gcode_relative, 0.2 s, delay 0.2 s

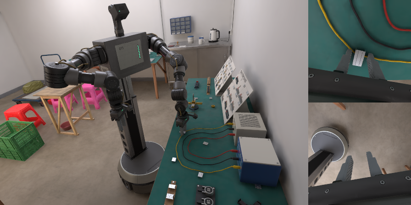R 414 -333 217, 0 0 -100, 56 -83 0, 33. L 547 35 14, 0 0 -100, 27 -96 0, 37. Base. Camera 1200 -705 780, -69 55 -46, 67 73 -13

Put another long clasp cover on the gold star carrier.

T2 G91 G1 X0.0 Y0.0 Z0.0 A0.0 B0.0 C0.0 S0.0
